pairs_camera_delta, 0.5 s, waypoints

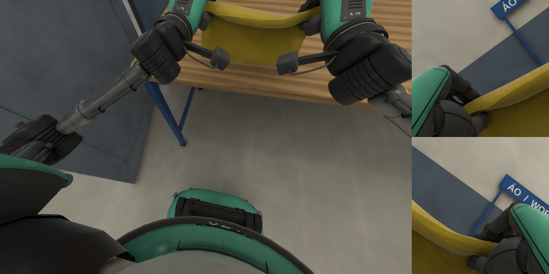R 221 -270 304, 7 -51 86, -2 -86 -51, 3, tips 15 35 125, 22 53 127, 3 52 126, -12 45 121, -28 49 109. L 13 -302 333, 32 -46 83, -16 83 53, 4, tips 16 -44 121, 16 -64 126, 3 -62 125, -13 -58 122, -28 -57 109. Base. Head 12 50. Camera 347, -6 -41 -91

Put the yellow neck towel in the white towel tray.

R: position x=+1 y=-43 z=-55 grip=-3 thumb thumb_x=+4 thumb_y=+36 thumb_z=-17 index index_x=-4 index_y=-23 index_z=-11 middle middle_x=+1 middle_y=-11 middle_z=-6 ring ring_x=+0 ring_y=-1 ring_z=+0 little little_x=+0 little_y=+0 little_z=+0 | L: position x=-1 y=-45 z=-55 rotation rx=+0.1 ry=+0.1 rz=-0.2 grip=-4 thumb thumb_x=+5 thumb_y=-30 thumb_z=-18 index index_x=+4 index_y=+26 index_z=-10 middle middle_x=+1 middle_y=+13 middle_z=-6 ring ring_x=+0 ring_y=+3 ring_z=-1 | base forward=+0 left=+0 turn_left=+0.0
